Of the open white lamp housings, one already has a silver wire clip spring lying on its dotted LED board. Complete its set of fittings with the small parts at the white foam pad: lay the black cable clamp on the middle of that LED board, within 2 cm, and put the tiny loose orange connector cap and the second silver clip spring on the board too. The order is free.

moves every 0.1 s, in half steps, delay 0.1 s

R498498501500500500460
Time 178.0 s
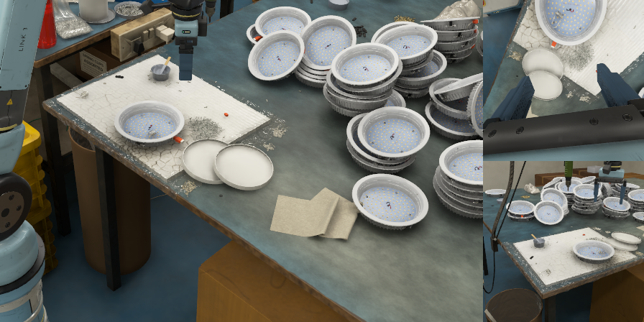C539 R482711589500600500494500600094e424596512

R488504508500504500460
R469514517500510500460
R445528532500516500460
R423540545500522500460
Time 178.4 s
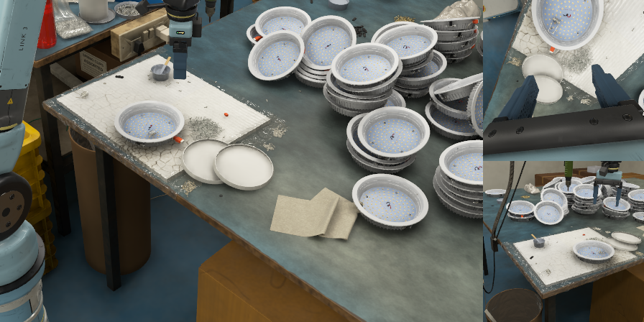C539 R478714591500600500499500600076e424597513

R409550553500526500463
R404552556500530500500
R400554559500532500500
R400554559500532500500
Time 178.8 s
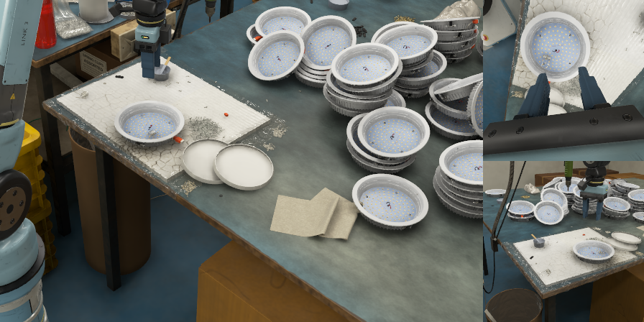C539 R458725603500600500520500598040e420599521

R402554557500532500500
R402554557502534499500
R402556559502532499500
R404558558500530500500
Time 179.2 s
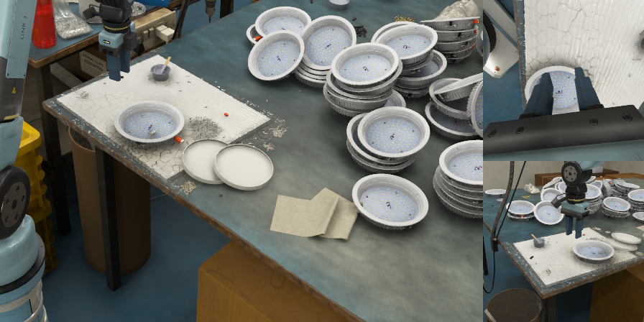C539 R437737615500600500543500590034e414604534

R408558555500530500500
R411556552502528501500
R427550543502522501500
R449538531500518500500
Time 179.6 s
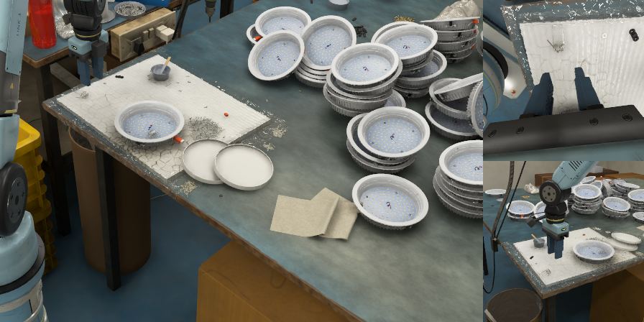C539 R418750627500600500561500579034e405612548

R469522517500512500500
R488508508
hold
hold
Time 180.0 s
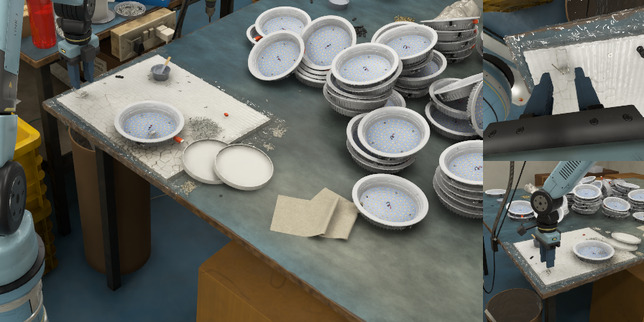C539 R412755630500600500566500575034e400616554

hold
hold
R498496499
R498494499
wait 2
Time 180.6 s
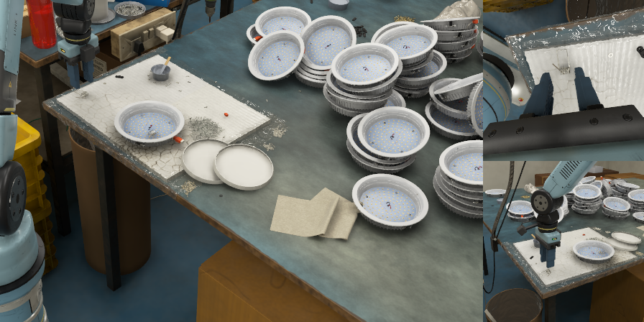C539 R412754630500600500566500575034e400616553

R500500500
R502512499
R504524499
R503534497
R499536498
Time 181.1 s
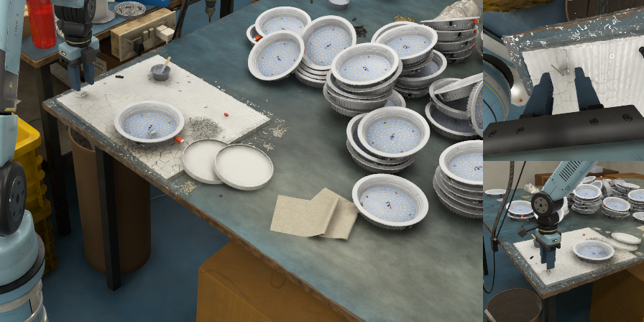C539 R413757630500600500566500575034e401617555

R500528500
R500516500
R500508500
hold
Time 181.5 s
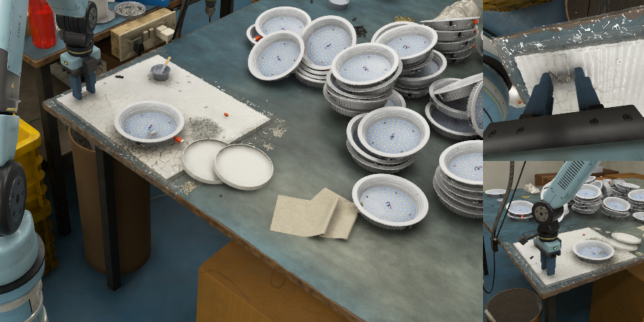C539 R413763630500600500566500575034e401620559

hold
R498496499500500500478
hold
R500498500
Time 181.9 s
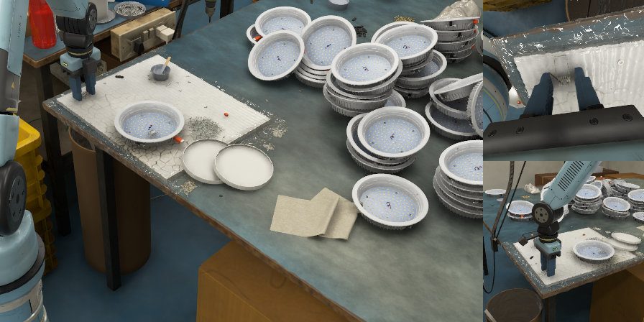C539 R413764630500600500566500575034e401620559

hold
hold
hold
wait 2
R499476498
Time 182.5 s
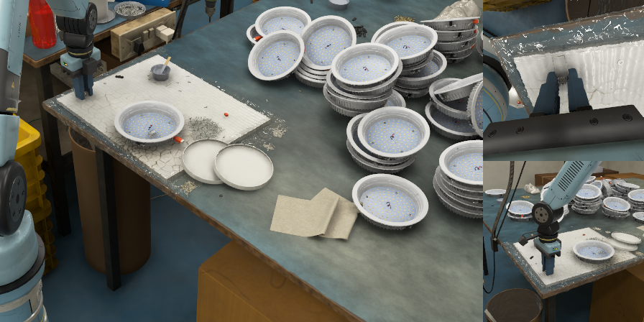C539 R413764630500600500566500575017e401620559

R506454492
R531440468
R557444444
R578462424
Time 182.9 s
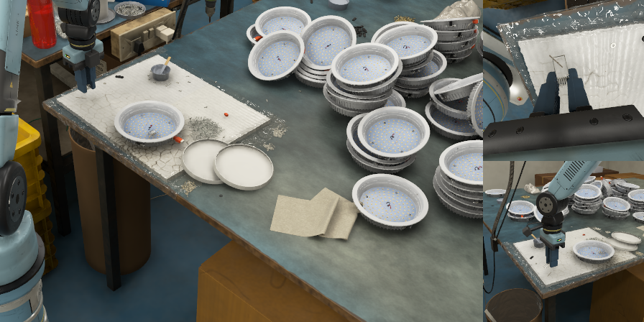C539 R417755625500600500566500575017e402615553

R588484413
R593496409
R593498409
R591498412
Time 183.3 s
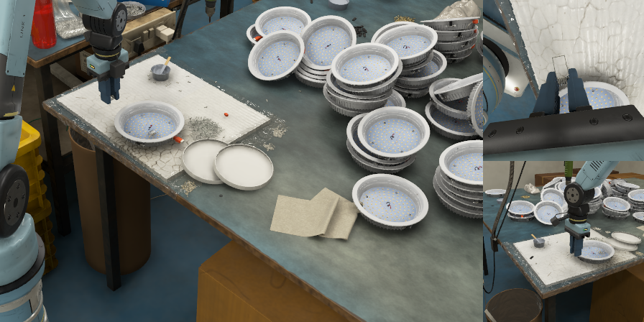C539 R436752607500600500566500575017e411608541

R582498416
R565502436
R544506456
R523504477
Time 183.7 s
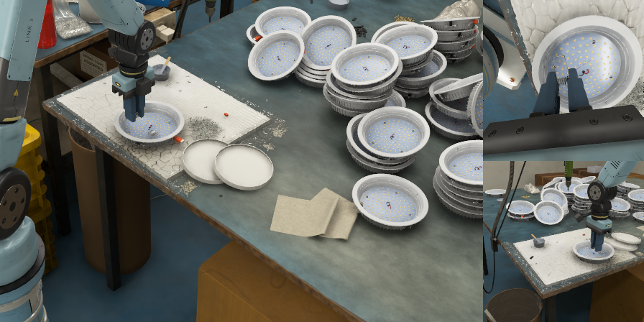C539 R452752591500600500566500575017e419604533

hold
hold
hold
hold
R499510502
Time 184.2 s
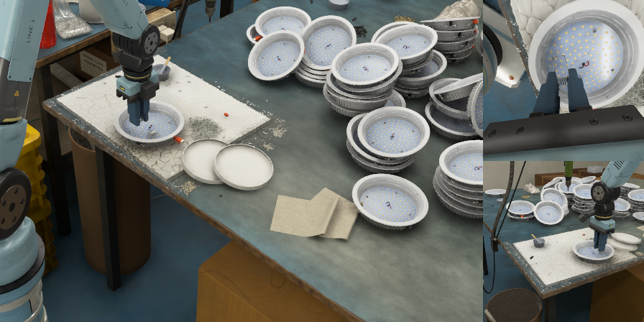C539 R454753589500600500566500575017e421604533

R497524503
R498534501
R498534501
R500526500
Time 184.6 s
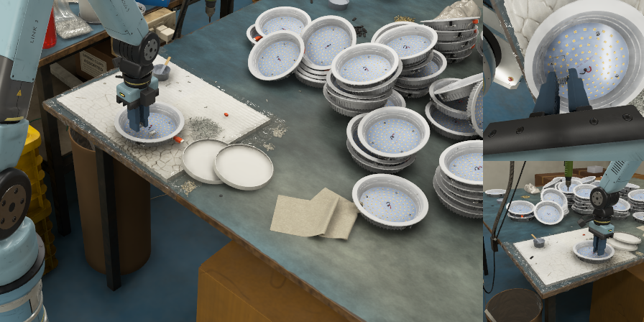C539 R454758590500600500566500575017e422607536

R498516501500500500510
R500506500500500500508
hold
hold
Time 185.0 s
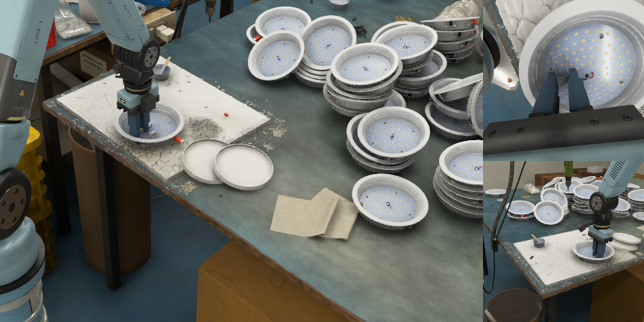C539 R454762590500600500566500575023e424609539

hold
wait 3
R502474499
R513450501502500499495
R552446506505500503500
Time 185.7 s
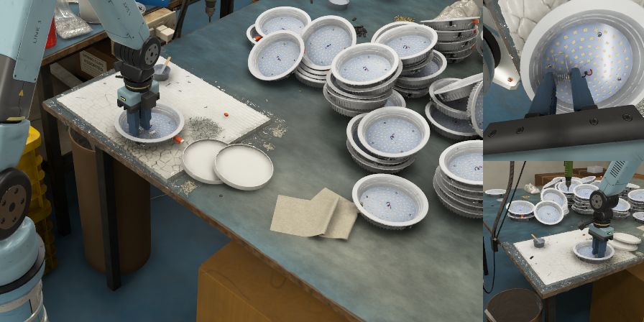C539 R454759590500600500566500575025e423608538

R593460513507500509500
R621476524510500512500
R627488537512500513500
R623498553513500515500
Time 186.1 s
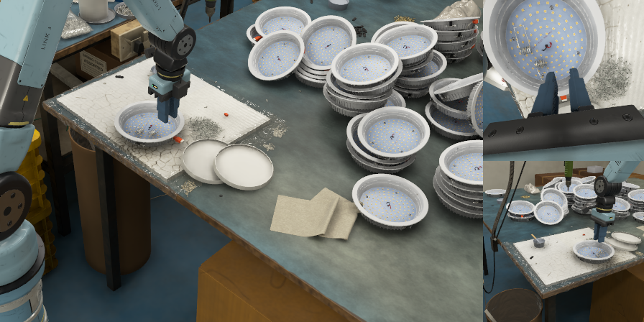C539 R475751594494600506566500575020e433607532

R615498567515500515500
R604500581515500515500
R592504584515500515500
R566514571512500511500
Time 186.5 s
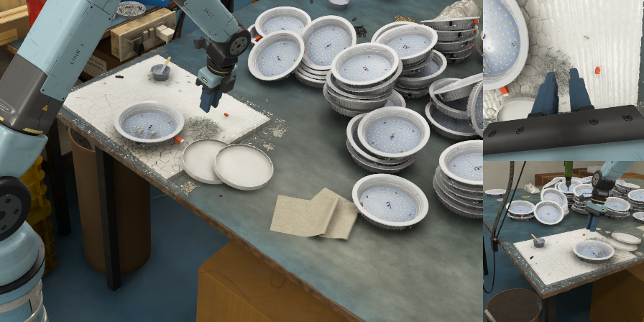C539 R499752609482597515566500575020e453619535

R540518547508500508500
R515512525505500505500
hold
hold
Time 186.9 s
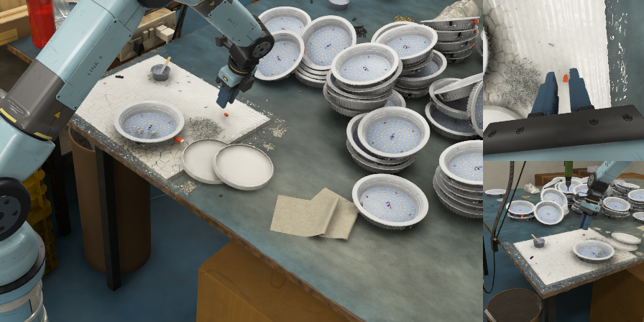C539 R507755618477595520566500575020e464630539

hold
hold
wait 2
R496496501
hold
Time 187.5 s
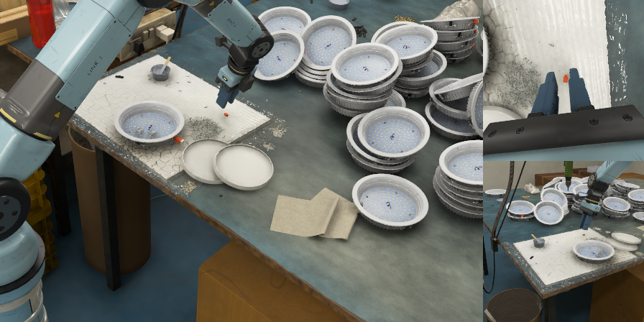C539 R507755618477595520566500575020e464629539

hold
R500498500
hold
R500504500500508500500
R502514499500522500500
R502524499500532500500
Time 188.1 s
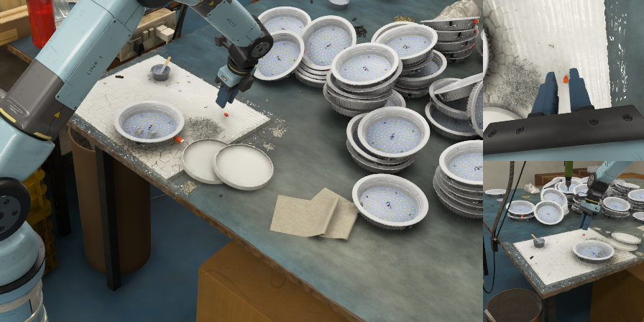C539 R506755618477595521568500574020e464629539

R502530499500536500500
R502528499500528500500
R500518500500514500500
R498510501
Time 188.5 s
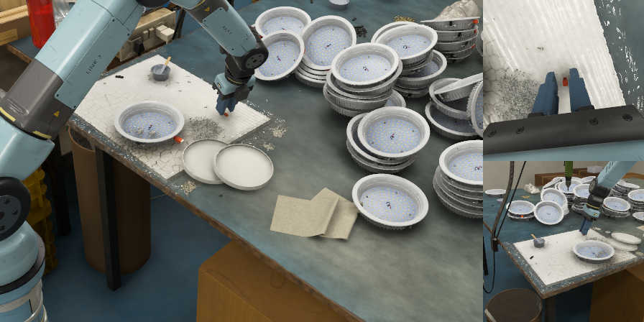C539 R507762618482595525583500556020e463630541

hold
R500498500
R500498500500500500486
hold
hold
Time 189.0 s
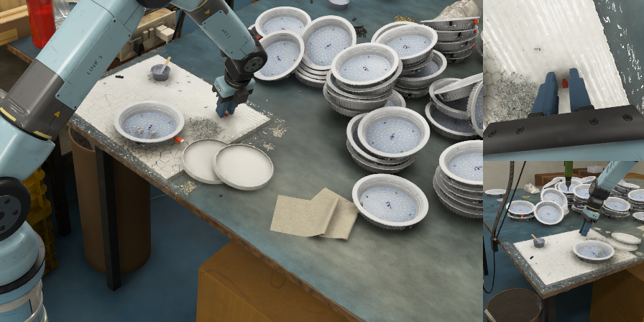C539 R507763618483595526584501555020e464631542

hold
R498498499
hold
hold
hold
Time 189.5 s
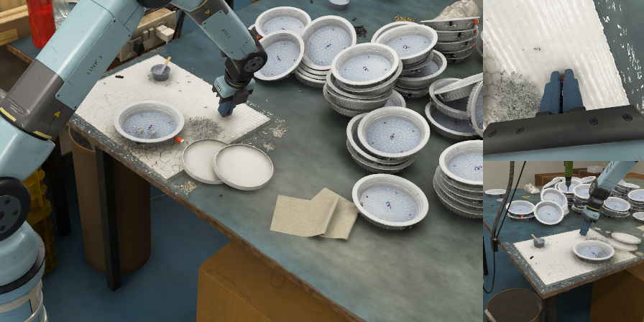C539 R507763618483595526584500555007e464631542

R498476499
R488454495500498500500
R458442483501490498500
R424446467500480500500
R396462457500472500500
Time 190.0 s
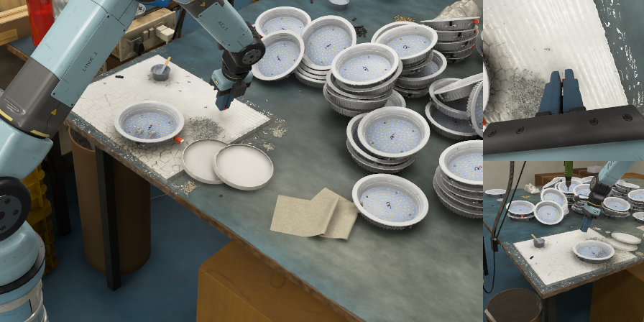C539 R503756616482595525582500557008e460625538

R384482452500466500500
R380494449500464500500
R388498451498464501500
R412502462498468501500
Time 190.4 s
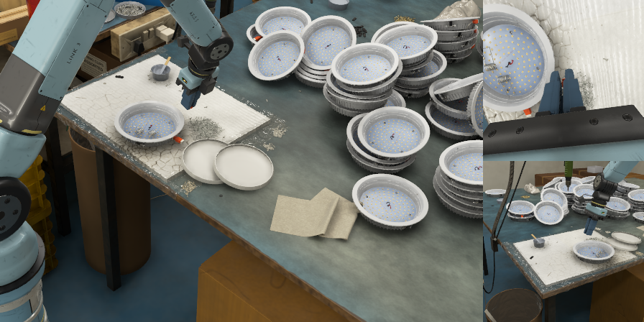C539 R480751606477595521567499575008e451614530

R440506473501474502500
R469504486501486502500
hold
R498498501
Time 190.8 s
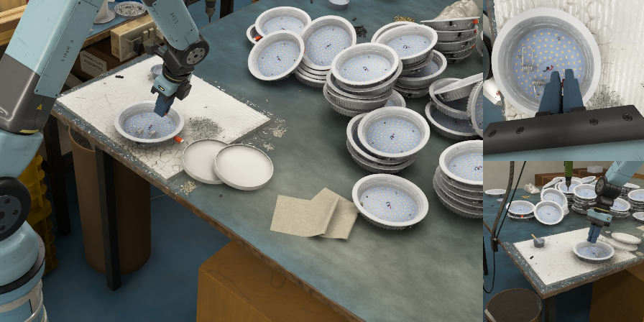C539 R466752600474595517552499585008e447611528

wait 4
R500498500
hold
hold
R500510500
R500522500
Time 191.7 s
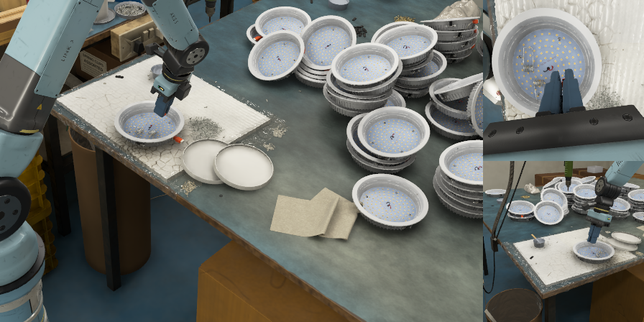C539 R466753600473595516552500586007e447611528

R500532500
R498530501
R498524501
R500514500500500500508
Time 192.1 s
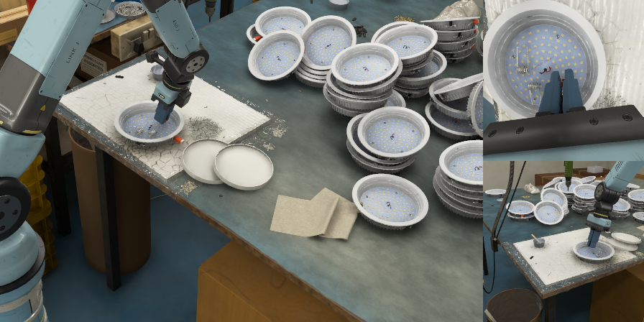C539 R467759600473595516552500586007e451615531

R500506500
hold
hold
hold
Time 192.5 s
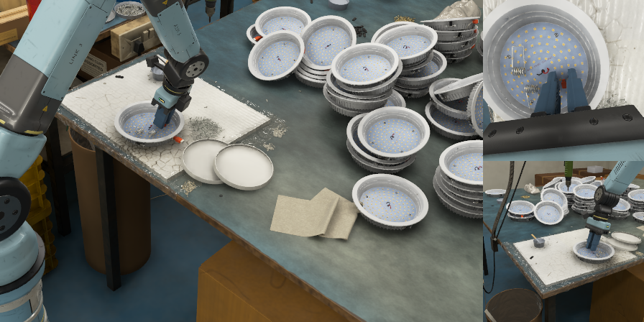C539 R467761600473595516552500586015e452616532

hold
R498478501
R494458508499498498507
R477450536499494496500
R458458566496490493500
R445476586493484490500
